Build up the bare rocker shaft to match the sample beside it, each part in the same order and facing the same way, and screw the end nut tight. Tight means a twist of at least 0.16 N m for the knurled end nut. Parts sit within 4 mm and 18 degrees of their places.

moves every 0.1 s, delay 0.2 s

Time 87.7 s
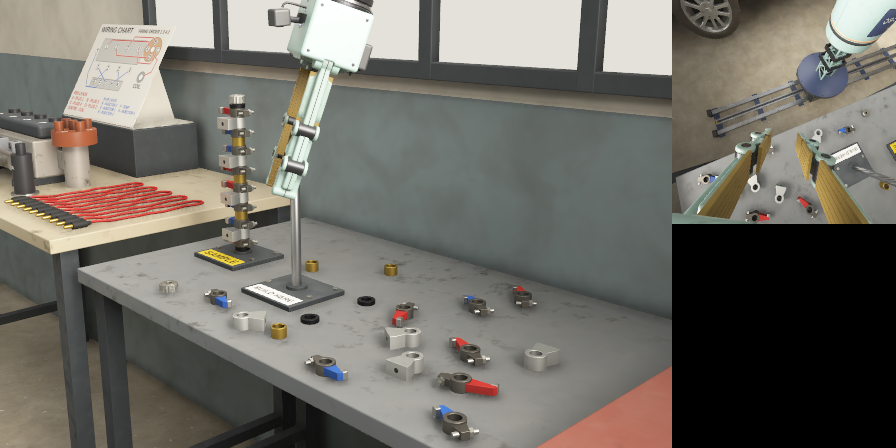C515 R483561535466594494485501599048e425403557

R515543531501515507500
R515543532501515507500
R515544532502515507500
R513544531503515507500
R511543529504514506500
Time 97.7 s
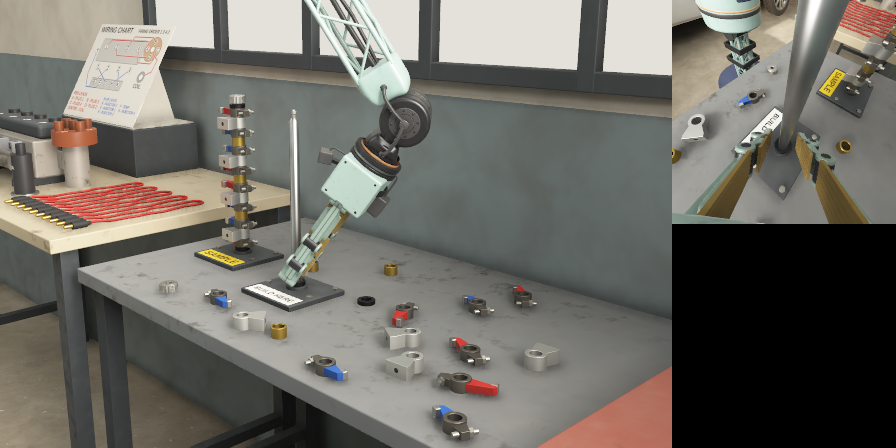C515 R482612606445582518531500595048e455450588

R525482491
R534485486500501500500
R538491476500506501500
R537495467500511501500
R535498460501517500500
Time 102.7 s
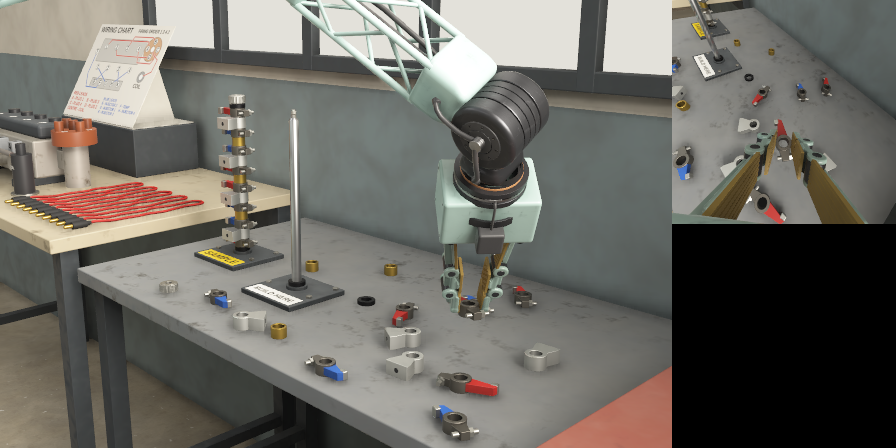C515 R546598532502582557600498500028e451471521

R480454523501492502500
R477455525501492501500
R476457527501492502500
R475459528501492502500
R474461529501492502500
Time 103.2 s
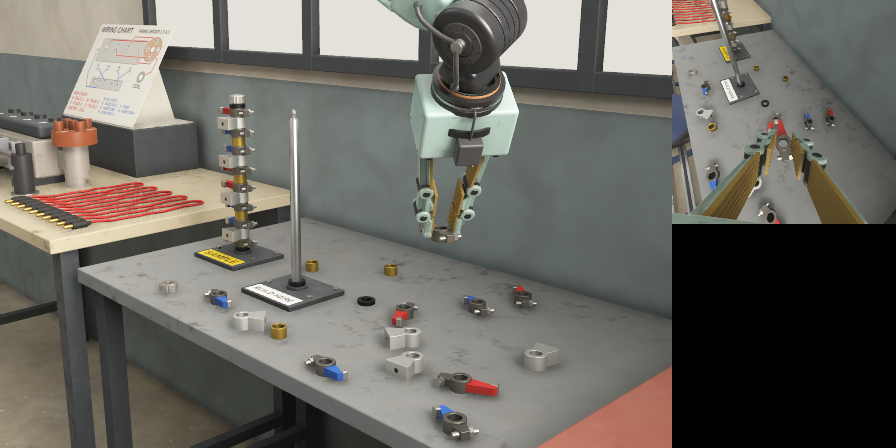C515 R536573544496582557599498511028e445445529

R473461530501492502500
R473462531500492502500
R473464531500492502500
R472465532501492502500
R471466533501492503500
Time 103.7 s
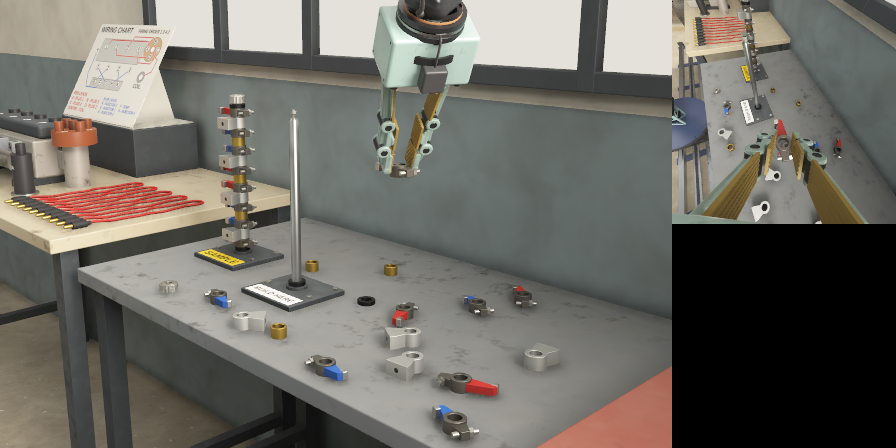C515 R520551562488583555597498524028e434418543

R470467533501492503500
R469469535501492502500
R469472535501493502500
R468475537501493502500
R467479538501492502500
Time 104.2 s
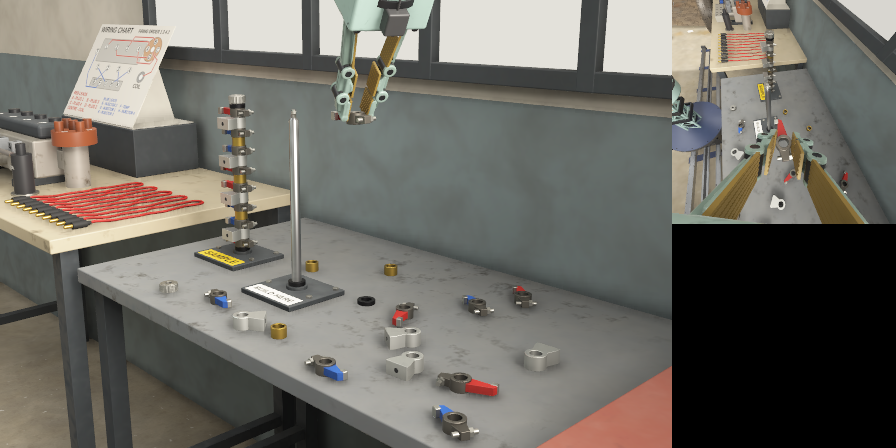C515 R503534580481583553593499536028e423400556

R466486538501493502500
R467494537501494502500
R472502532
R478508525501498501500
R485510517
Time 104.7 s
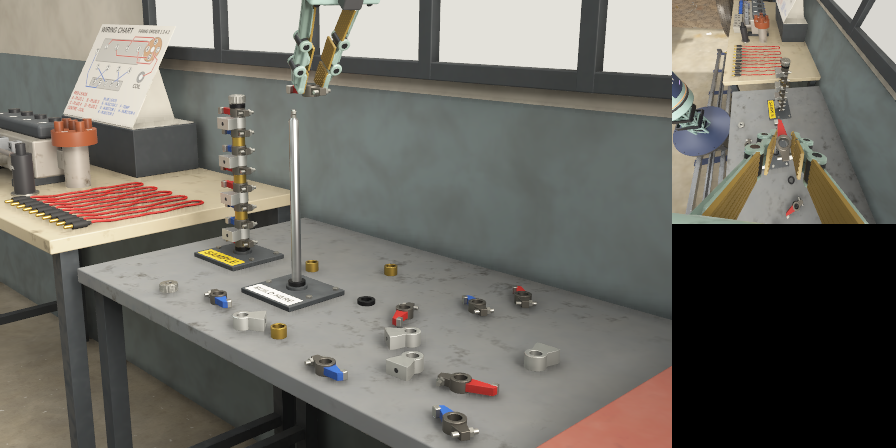C515 R486528600475582551589499545028e413389568

R491508511
R495505505
hold
R500500500
hold
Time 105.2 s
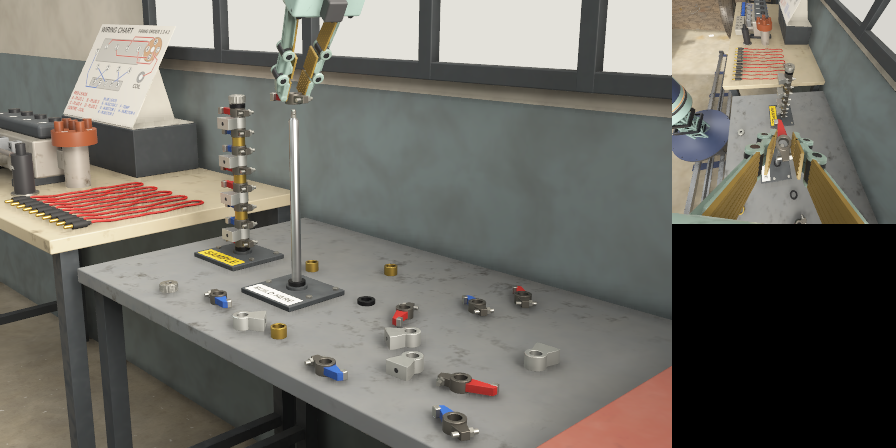C515 R481532605474582551589500546028e412388570

hold
R500503500
R500508500
R500511501
R500512500
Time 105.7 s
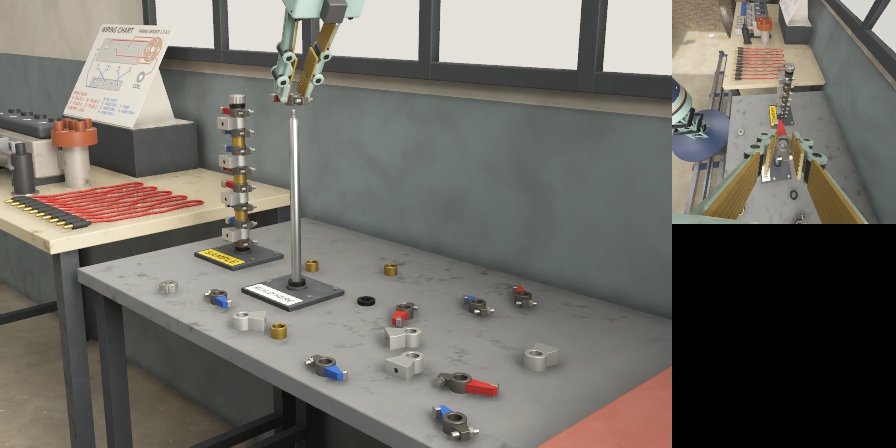C515 R481533605474582551589500546028e413388570

R500513500
R500515500
R500519500
R500526500
R500535500
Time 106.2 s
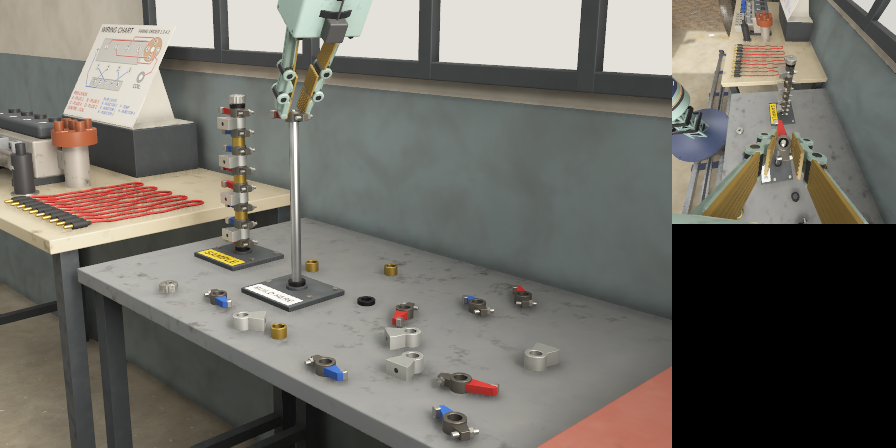C515 R481542605473582551589500546028e417393570

R501542500
R500545500
R500546500
R501546500
R500546500
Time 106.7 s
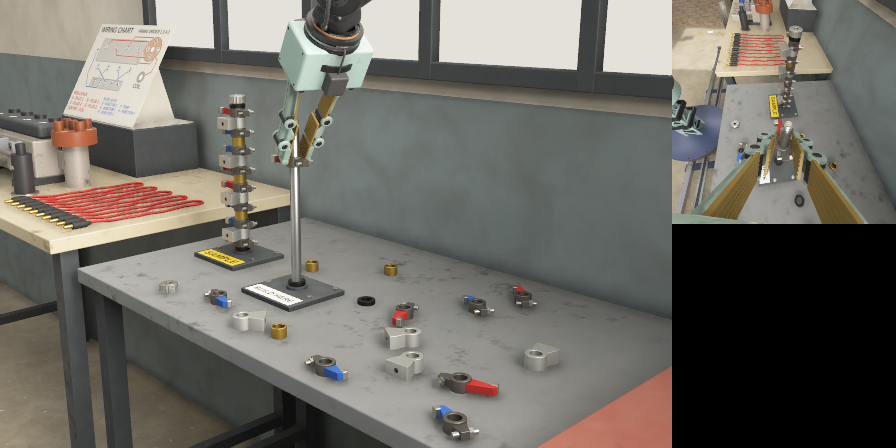C515 R481562605473581552589500546028e426402569

R500546500
R501545501
R500546500
R500545500
R500544500
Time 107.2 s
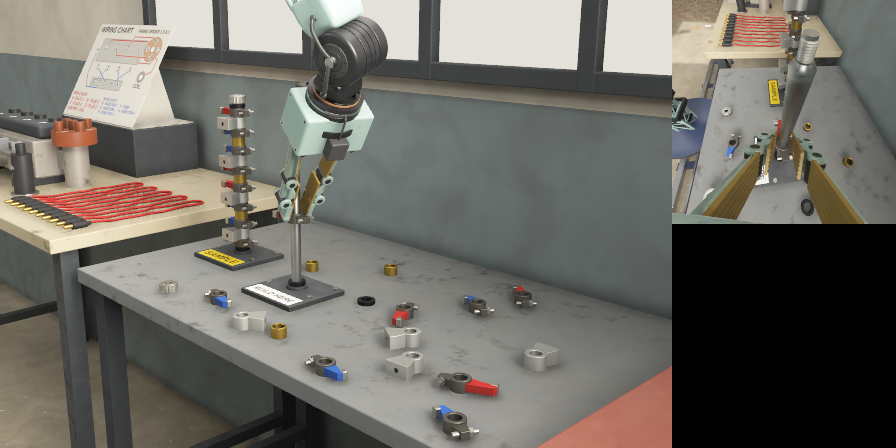C515 R481590605473581552589500546028e441422567

R500542500
R501534500
R501524500
R500514500
R500508500
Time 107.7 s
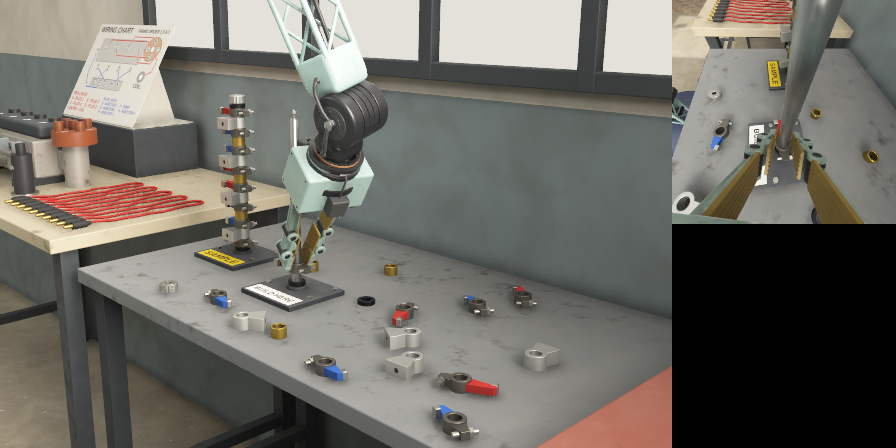C515 R481609605473581552589500546028e448435567

hold
R501501500499500500500
hold
hold
R500501500500500500525
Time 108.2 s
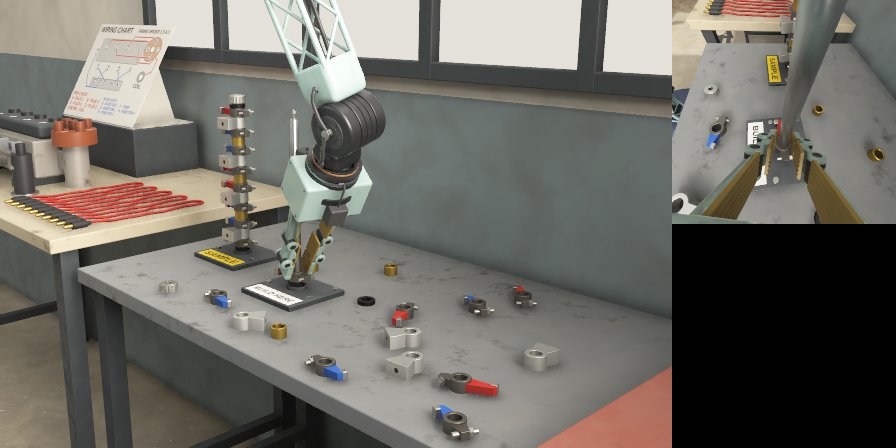C515 R481612605474582551589500546028e450438567

hold
hold
hold
R500500500
hold
hold
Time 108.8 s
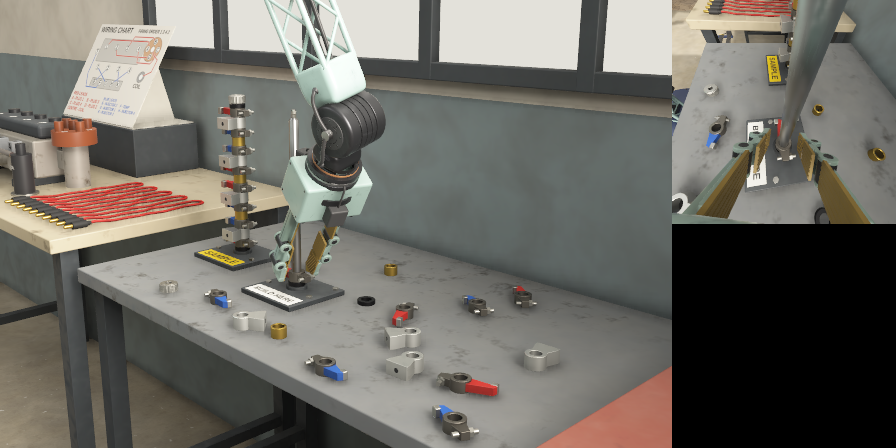C515 R481612605474582551589500546053e450438567

hold
R501494499
R502488497
R503483493
R506482488500500500515
R511482478
R517485468
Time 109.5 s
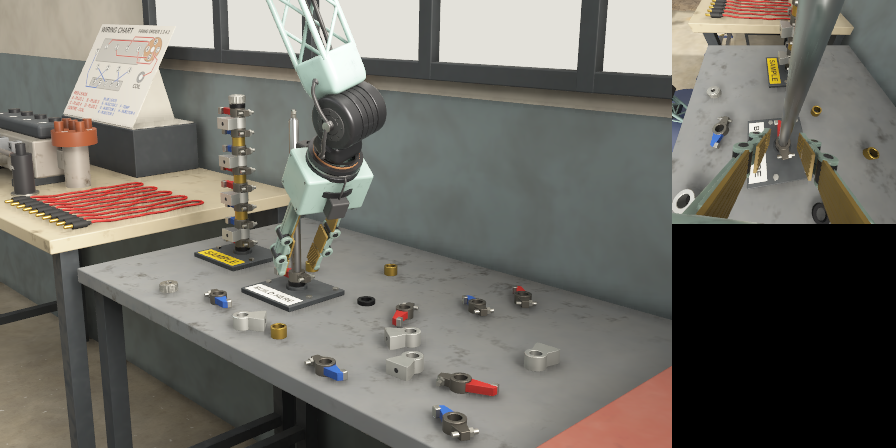C515 R482607603474582551589500546053e447433565

R521490460500502501500
R525494457500504500500
R526497455500506500500
R527498455500507500500
R528499455500508500500
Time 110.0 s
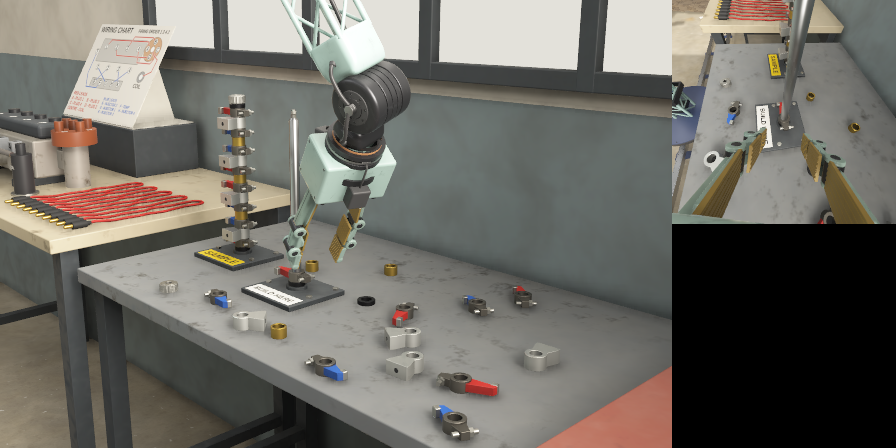C515 R493600584476582552591500542068e446436551

R528499456500508500500
R528500456500508499500
R529500457500509499500
R529501456499509499500
R529504457499508499500
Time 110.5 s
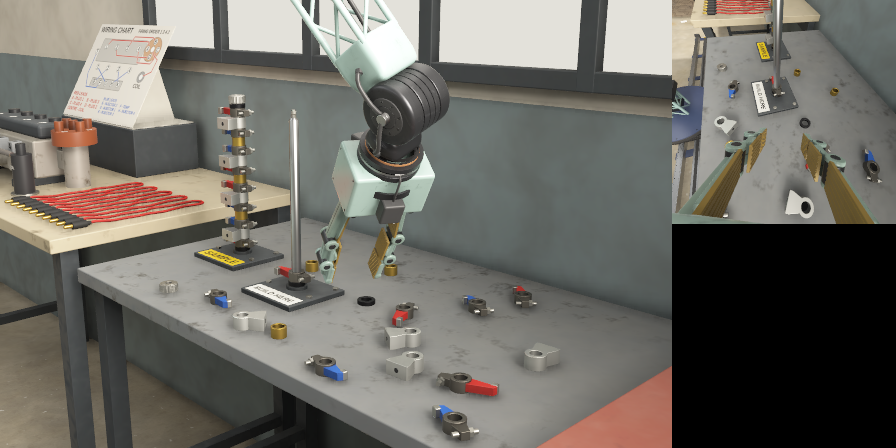C515 R507600562482582555595501531068e447443538

R528507461500508498500
R526512467500507498500
R520517479
R514520491499503499500
R507518500
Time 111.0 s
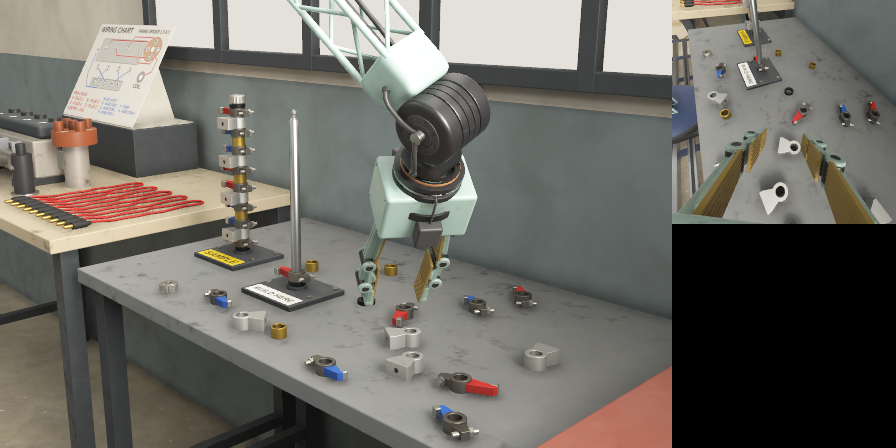C515 R523603539489582557599501517068e448459523

R502511504
hold
R500501501
R501500500500500499500
hold
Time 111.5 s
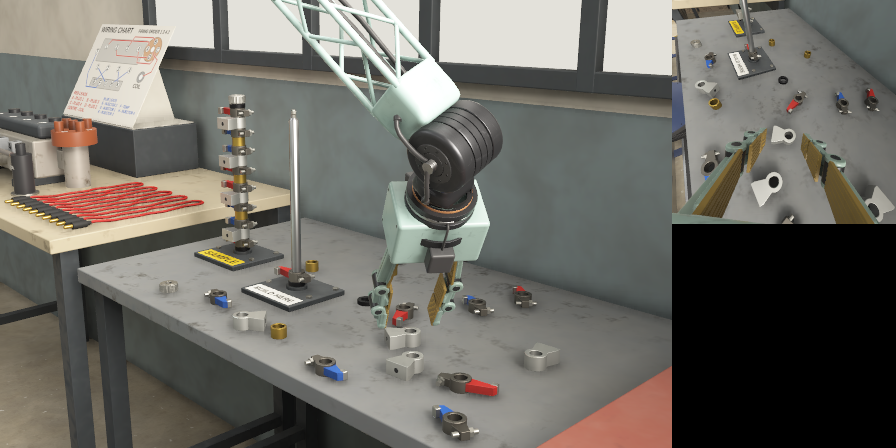C515 R525609538491582557599501515068e449463523

hold
R499504503
R499510507
R498517512
R498520514
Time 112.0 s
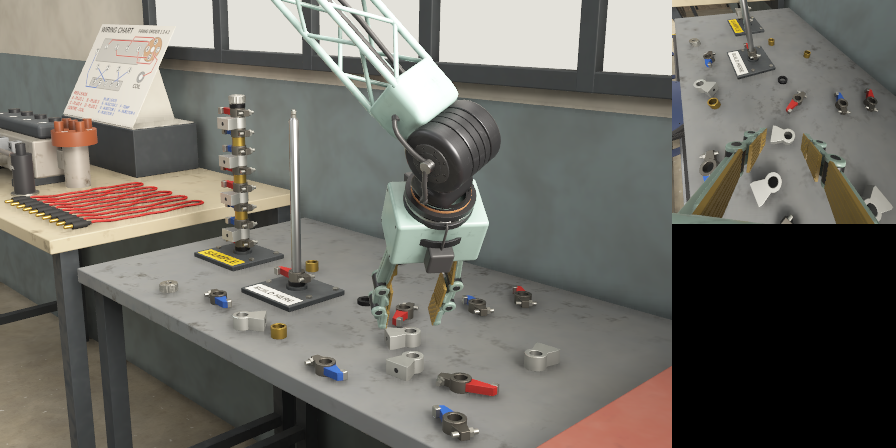C515 R525610539491582557599500515068e450464524

R498517512
R499511507
R499504503
R500501501
hold
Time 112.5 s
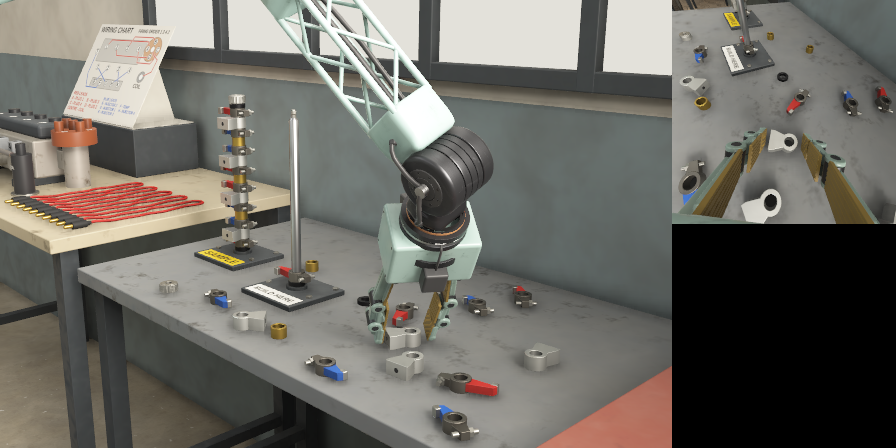C515 R525618545491582557599500515068e452468526

hold
R500500500500500500475
hold
hold
hold
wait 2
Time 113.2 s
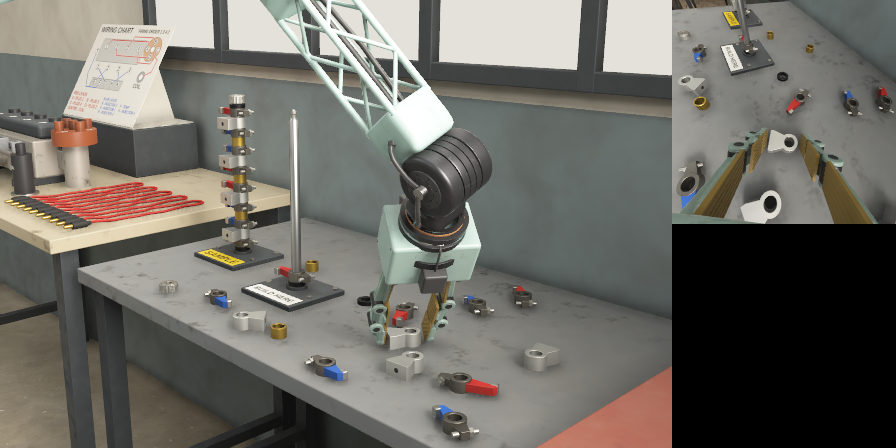C515 R525618545491582557599500515052e452467526

R500499500500500500490
R500494500500500500490
R500486500
R500477500
R499468501500499500500
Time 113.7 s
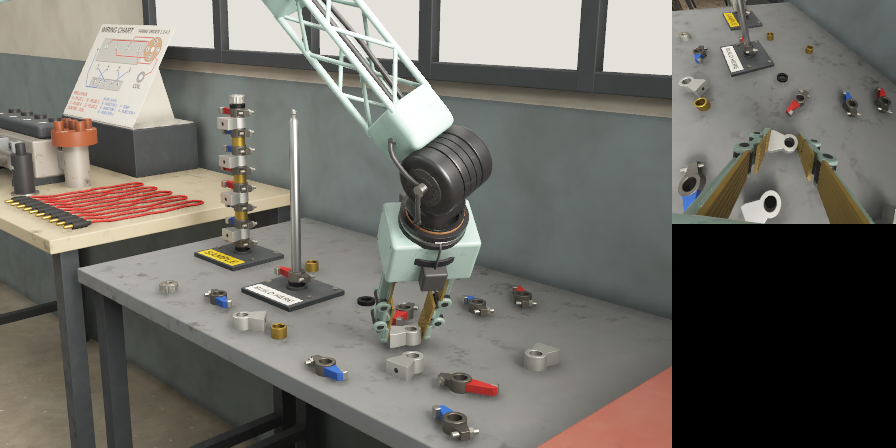C515 R525616545492582557599500515052e451465526

R498459503500497500500
R496452505500496501500
R493449508500494502500
R491449511500491502500
R489450515501490502500
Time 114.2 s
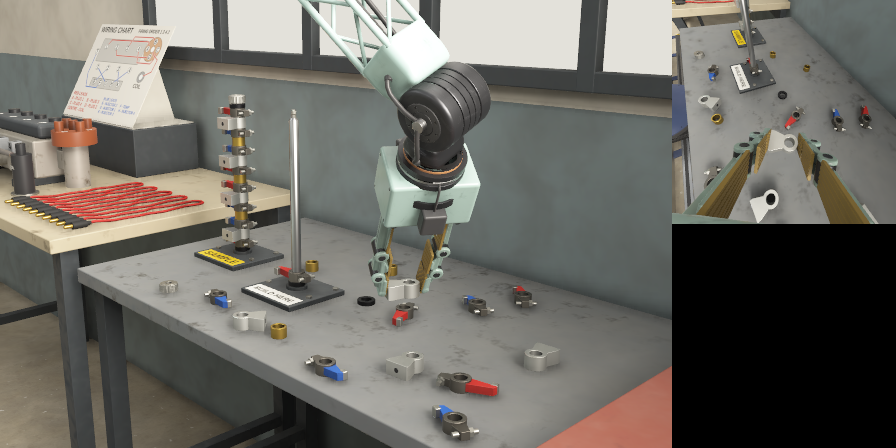C515 R523593547490583556598499519052e446447530

R487451517501490502500
R485453519501491501500
R484454521501491502500
R483455523501490502500
R483456524501490502500
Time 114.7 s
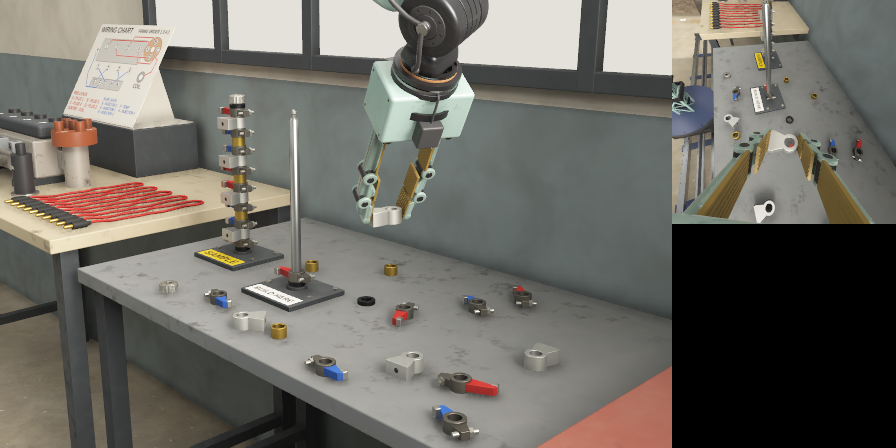C515 R515567556482583553594499535052e439428539

R481457525501490502500
R480458526501491502500
R478460528501491502500
R477462529501490502500
R476464532501490502500
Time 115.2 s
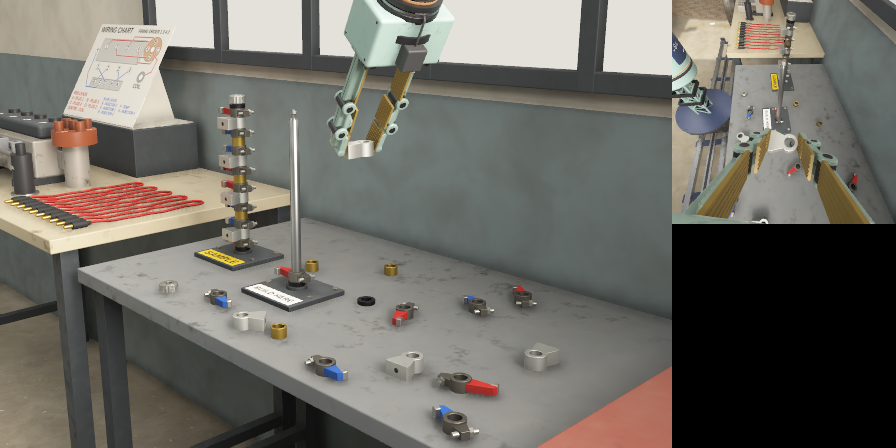C515 R505544570473583549587499549052e431411551

R475467534501491502500
R473473536501491502500
R471480538501491502500
R471490538501492502500
R473498536500494502500
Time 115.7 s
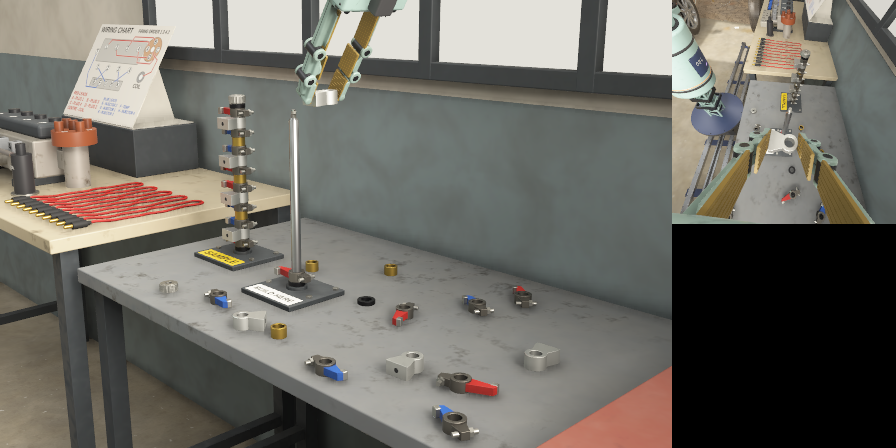C515 R492530587466583545579499562052e422399562

R479506529
R484510522501498501500
R490510513
R494507508
R498504503
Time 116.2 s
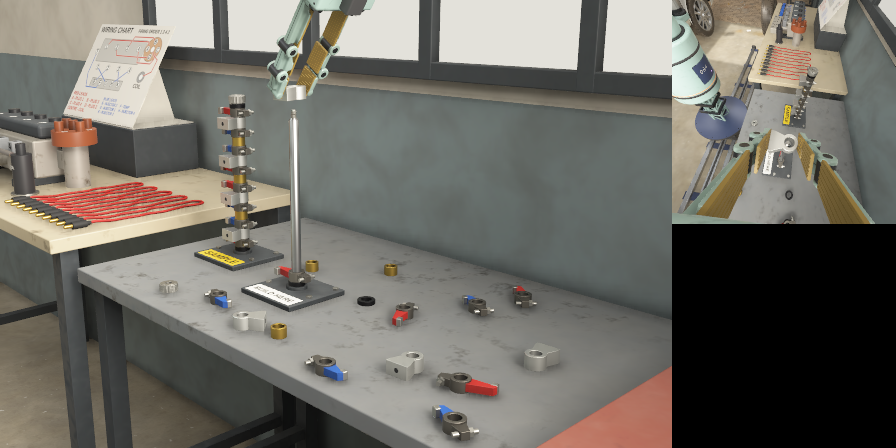C515 R480531603462582542574500568052e417392573

hold
hold
hold
R500504500
R500508500
R500511500
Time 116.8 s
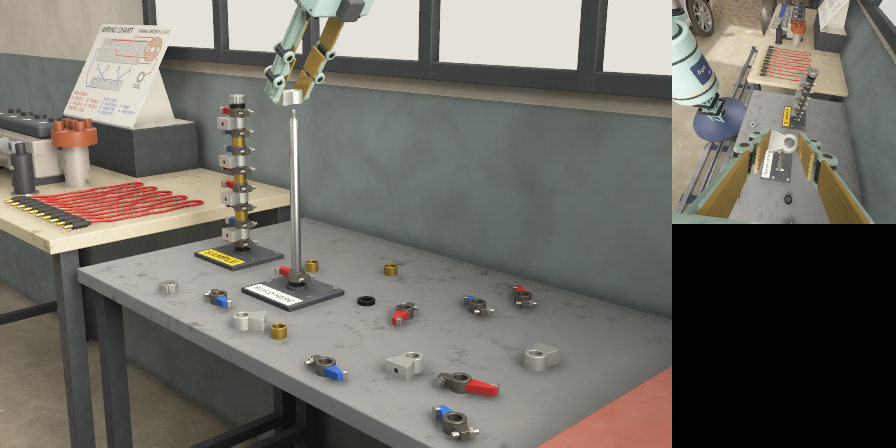C515 R479532603462582542574500568052e417392573

R500511500
R500512500
R500513500
R500517500
R500523500
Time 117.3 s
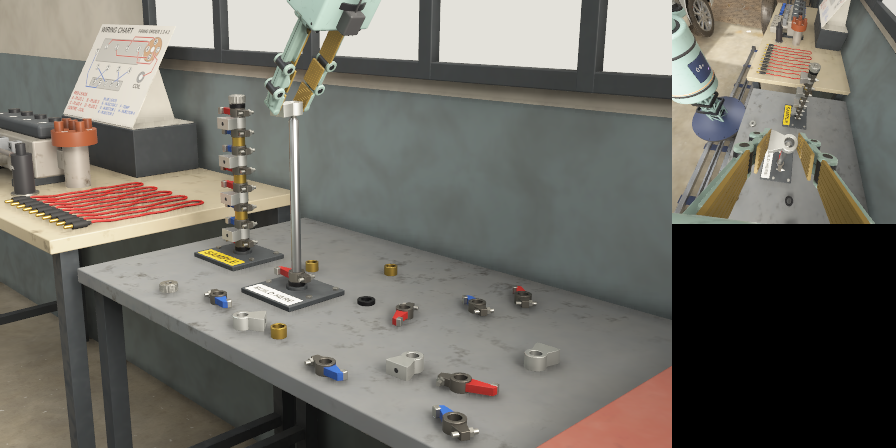C515 R479539604461582542574500568052e421396573

R500532500
R500539500
R500543500
R500544500
R500544500
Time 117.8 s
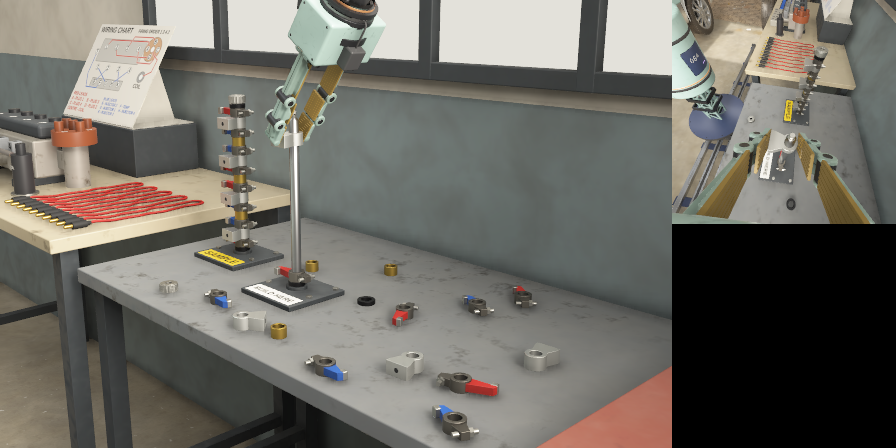C515 R479553603461581543573500568052e427403573

R500544500
R500544500
R500544500
R500544500
R500544500
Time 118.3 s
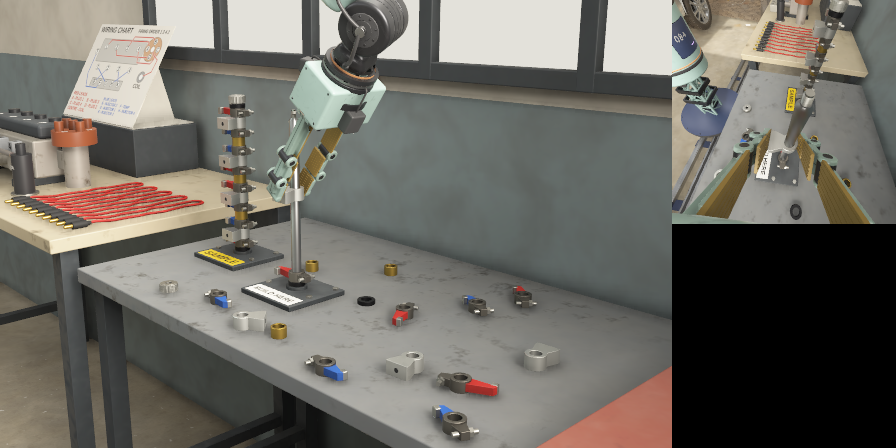C515 R479579603460581543573500568052e440420572

R500542500
R500539500
R500532500
R500523500
R500513500
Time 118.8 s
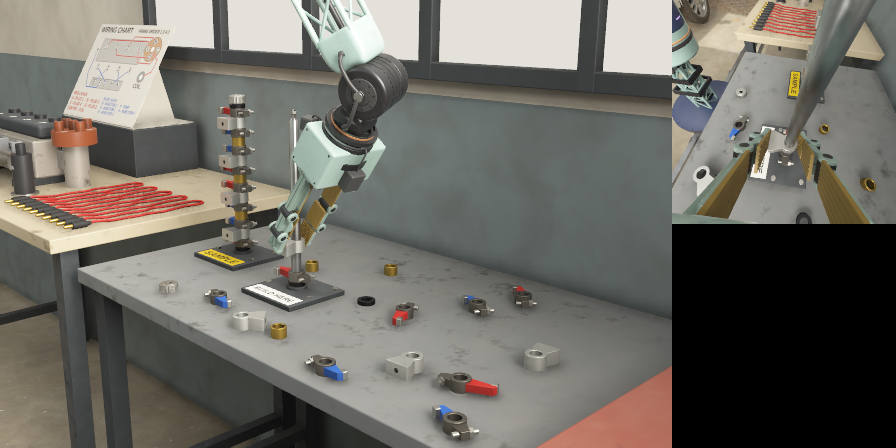C515 R479601604460581543573500568052e448433571

R500507500
R500503500
hold
hold
R500500500500500500517
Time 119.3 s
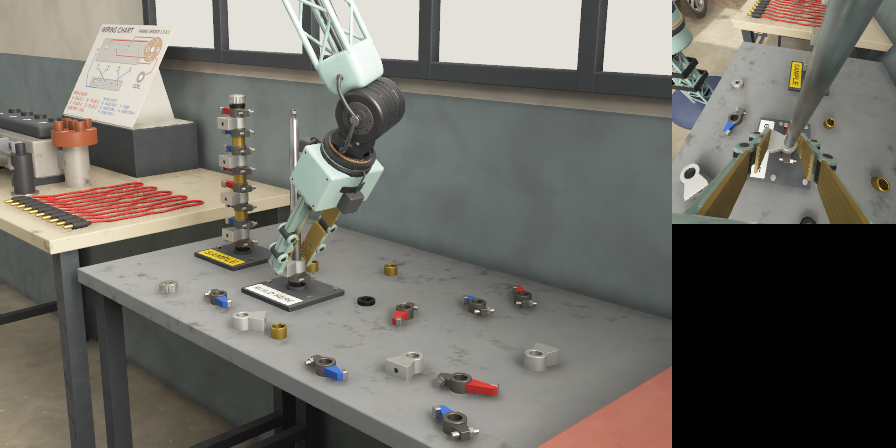C515 R479608604461582542574500568052e450438571

hold
hold
hold
hold
hold
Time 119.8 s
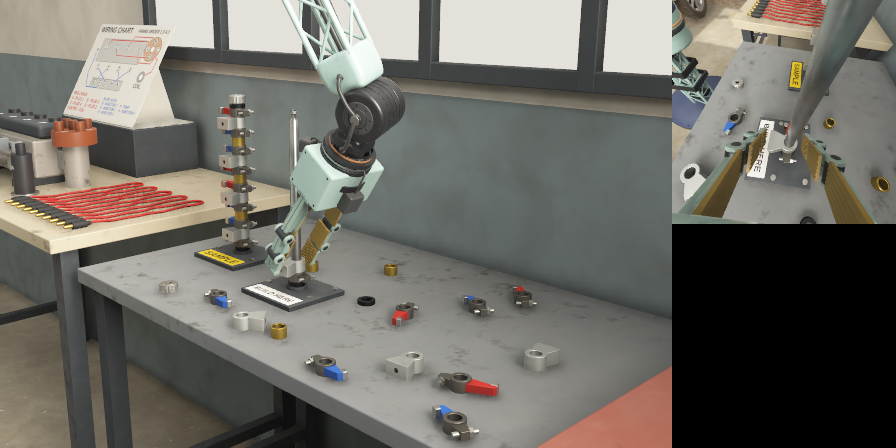C515 R479608604461582542574500568069e450438571

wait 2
R501494499
R503488497
R506482493
R510481489500500500477
R518482480
R528486472500501501500
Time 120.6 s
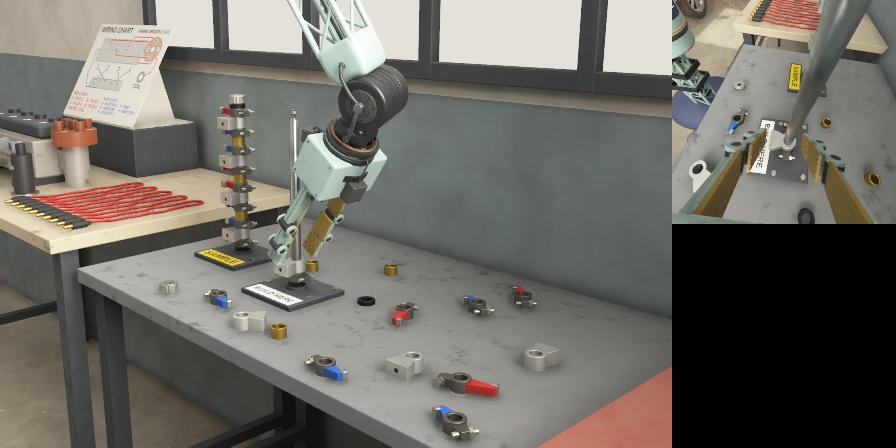C515 R481602601462582542574500567069e449435571

R537492470500506501500
R543497471500511500500
R547500474501516500500
R550502477501519500500
R552503479500520499500
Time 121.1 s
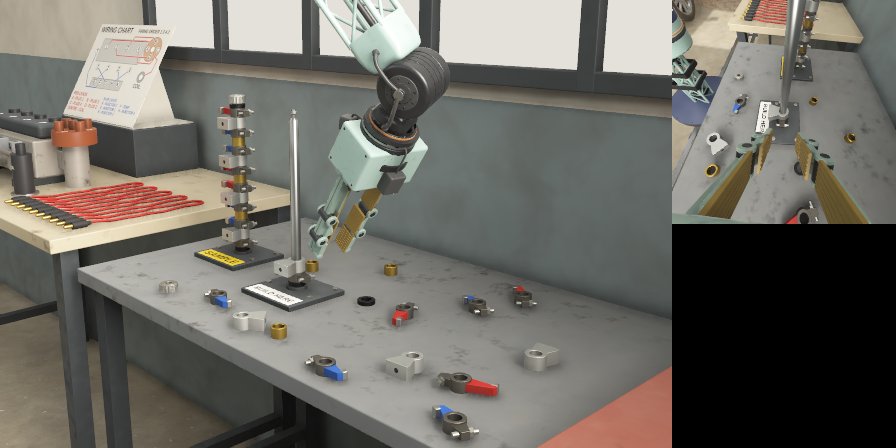C515 R500596587466582546581501559046e449438561

R552502481500519498500
R552503481500520498500
R553505482501521498500
R554506484501520497500
R553509486500520497500
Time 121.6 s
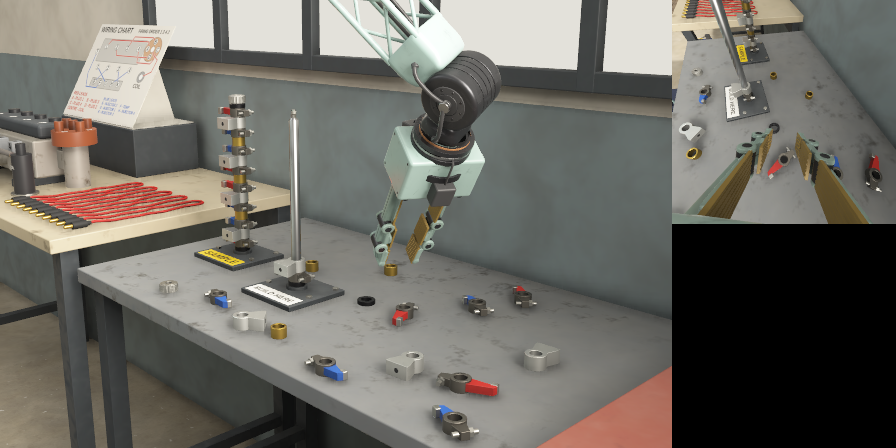C515 R530598575484582555597503524046e454454548

R551512490500519497500
R546516495500517497500
R535519501500512497500
R523519506500507497500
R513516508
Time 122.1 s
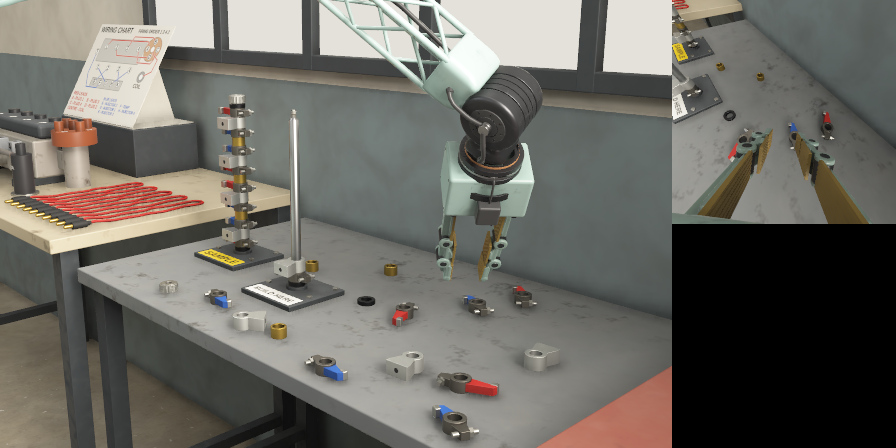C515 R554604571500582557600503497046e458470545

R506511506
R502505503
hold
R501500500500501499500
hold
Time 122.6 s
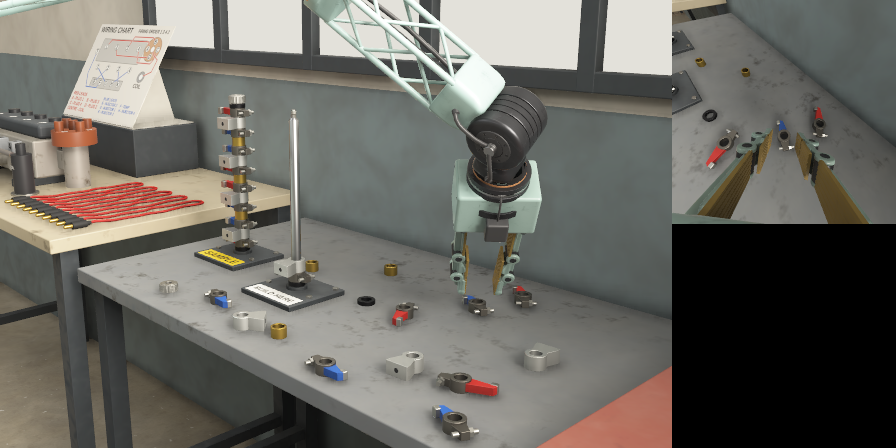C515 R558609574503582557600501494046e459474546

hold
hold
R500504503
R500510507
R501517512
R501520514
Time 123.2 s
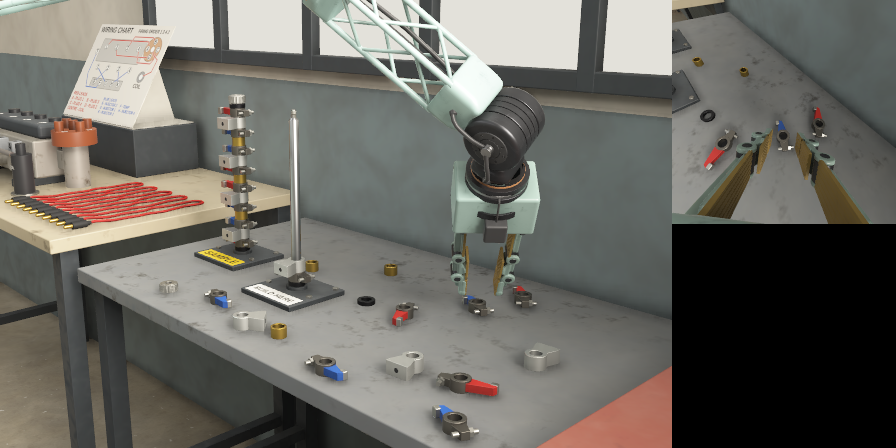C515 R558611575504582557600500493046e460475547

R501518512
R500511508
R500504503500500499500
hold
hold
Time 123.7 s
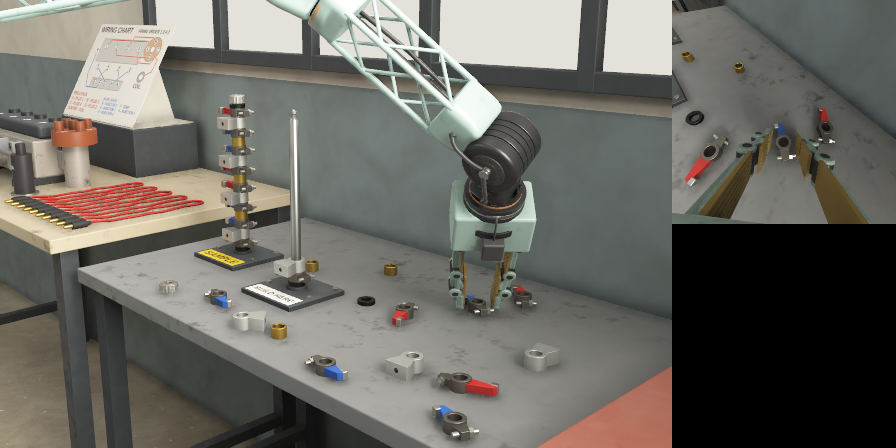C515 R558618580503582557600500494046e461480550

hold
R500500500500500500475
hold
hold
hold
hold
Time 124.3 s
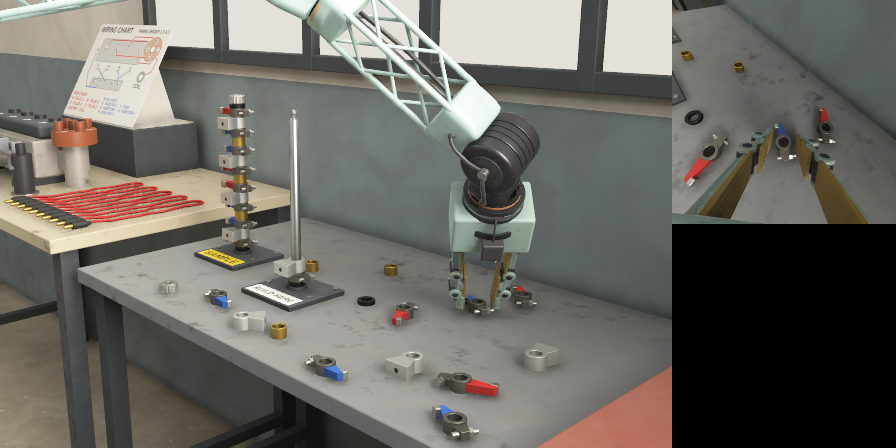C515 R558618580504582557600500494034e461480550

hold
R500499500500500500490
R500493500500500500490
R500485500
R500475500
R499467501
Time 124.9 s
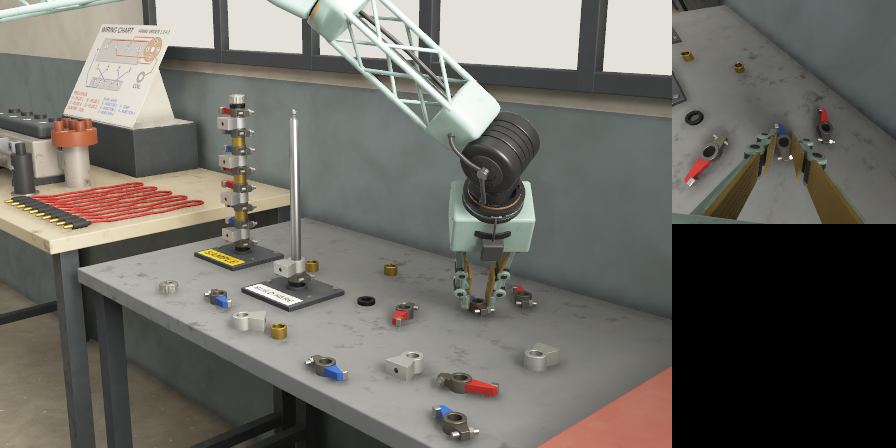C515 R558617580504582557600500493028e461477550

R496457502500497501500
R492450502500495501500
R488448504500494501500
R483448506500492501500
R479450507500491502500
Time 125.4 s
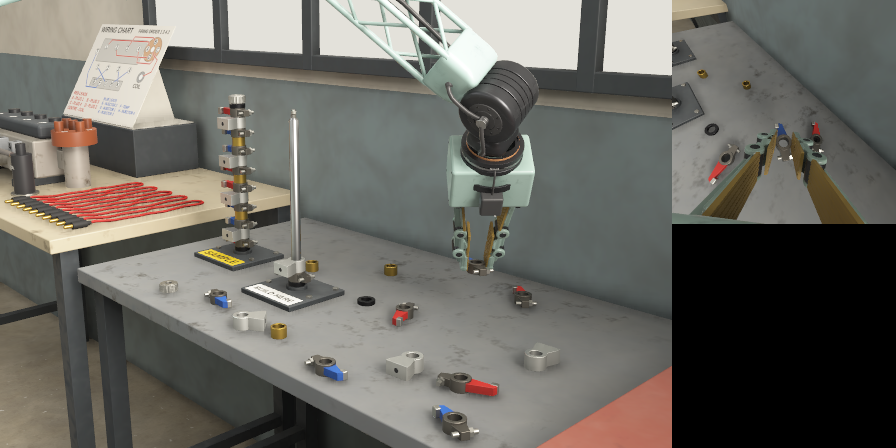C515 R557598581503582557600499496028e457463551

R475452507500491502500
R473454509501491502500
R471454510501491502500
R470456510501491502500
R468456510500490502500
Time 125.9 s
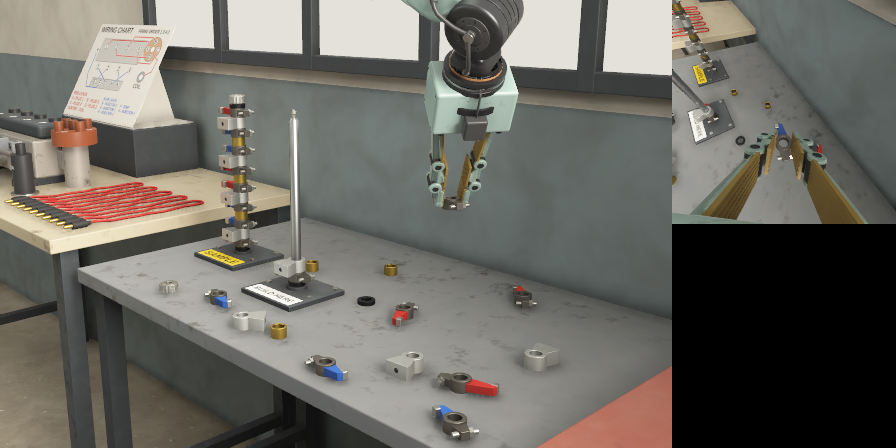C515 R543569585496582557599498511028e447435555

R466458511500490502500
R465459512500491503500
R463461513501491503500
R462463513501490502500
R460465513500491502500
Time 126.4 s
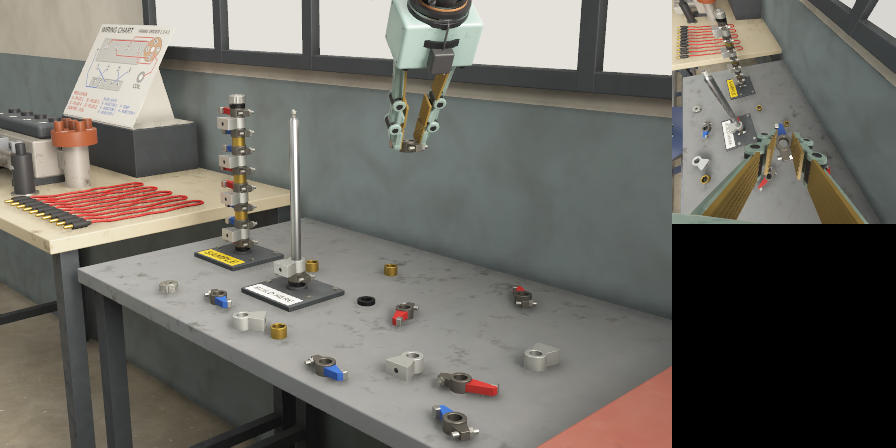C515 R525546591487583555597498525028e434414560

R457468513500491503500
R455473515500491503500
R454479516500491502500
R453489516500492502500
R455498514500493503500
